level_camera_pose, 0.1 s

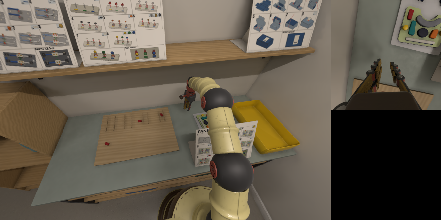R 192 795 679, 1 100 0, 45 -1 -89, 27. Base. Camera 904, 0 77 64, 100 0 0
R548699420501600500545499411027 B500500500

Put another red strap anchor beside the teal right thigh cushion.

R531699420500600500553500415027
